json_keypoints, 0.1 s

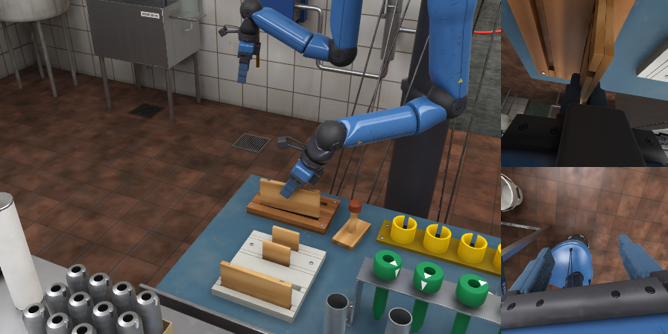R 331 -421 204, 11 -8 -99, -41 -91 3, 94. L 387 133 90, 33 -35 -88, 70 71 -1, 16. Base. Camera 840 1169 891, -27 -80 -54, -95 32 -1
{"right": {"points": [318.0, -411.1, 323.0, 354.3, -369.2, 202.2, 307.9, -473.3, 206.0]}, "left": {"points": [347.4, 174.5, 195.6, 399.8, 145.5, 90.1, 374.7, 120.3, 90.6]}, "base": [0.0, 0.0, 0.000]}

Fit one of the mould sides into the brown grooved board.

{"right": {"points": [317.9, -411.2, 322.9, 354.2, -369.3, 202.2, 307.8, -473.4, 206.0]}, "left": {"points": [348.6, 173.2, 190.5, 395.8, 138.3, 85.4, 381.7, 124.1, 85.6]}}
